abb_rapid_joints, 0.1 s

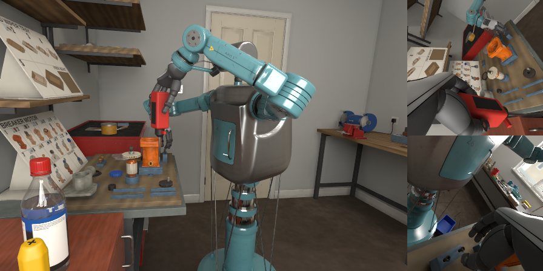R joints 68 61 -60 120 108 -75 -52, 364 -186 108, 0 1 -100, -25 97 0, 32, tips 15 23 124, 24 70 125, 6 71 125. L joints 111 61 -71 100 108 -77 -38, 504 259 331, 33 9 -94, -26 97 0, 36, tips 14 -20 124, 21 -71 126, 4 -72 126. Torso joints 297. Base. Camera 693 963 392, -42 -89 -19, -91 42 3
T_ROB_R: MoveAbsJ [67.5,61.0,-60.4,120.0,107.6,-75.1,-51.6], vmax, fine, tool0;
T_ROB_R: g_MoveTo 32.2;
T_ROB_R: Set_thumb [14.8,23.3,124.3];
T_ROB_R: Set_index [23.8,70.2,125.4];
T_ROB_R: Set_middle [6.2,70.9,125.2];
T_ROB_L: MoveAbsJ [110.8,61.2,-71.5,100.3,107.6,-76.9,-37.8], vmax, fine, tool0;
T_ROB_L: g_MoveTo 36.2;
T_ROB_L: Set_thumb [13.9,-20.4,124.1];
T_ROB_L: Set_index [20.5,-71.2,125.6];
T_ROB_L: Set_middle [4.3,-72.0,125.5];
Set_torso [296.8];
Set_base [0.0,0.0,0.0];

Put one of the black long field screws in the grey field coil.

T_ROB_R: MoveAbsJ [66.7,61.1,-60.8,120.1,106.9,-74.9,-52.5], vmax, fine, tool0;
T_ROB_R: g_MoveTo 29.1;
T_ROB_R: Set_thumb [14.9,24.8,124.2];
T_ROB_R: Set_index [23.8,67.1,125.3];
T_ROB_R: Set_middle [6.2,67.8,125.1];
T_ROB_L: MoveAbsJ [110.9,61.2,-71.4,100.4,107.6,-77.0,-37.7], vmax, fine, tool0;
T_ROB_L: g_MoveTo 21.6;
T_ROB_L: Set_thumb [16.9,-46.4,117.1];
T_ROB_L: Set_index [19.7,-53.4,120.8];
T_ROB_L: Set_middle [4.1,-63.0,122.3];
Set_base [-0.1,0.1,0.0];
